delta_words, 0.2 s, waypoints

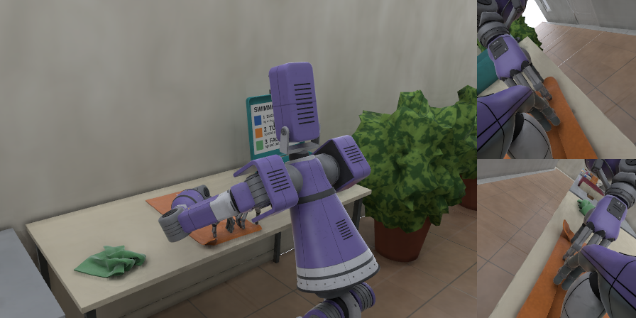R 74 892 1653, -1 100 -1, -82 -2 -57, 62, tips 15 8 124, 21 85 125, 4 85 125, -12 86 121. L -43 892 1575, 1 100 0, -82 1 -57, 62, tips 15 -8 125, 21 -85 126, 4 -85 125, -13 -86 122. Base. Camera 922, 1 33 94, 100 -3 0

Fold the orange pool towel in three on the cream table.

R down 9 tipaway 0 open 1t500500500i500500500m500500500r500500500 L down 9 tipaway 0 close 1t500500500i500501500m500500500r500501500 B500500500
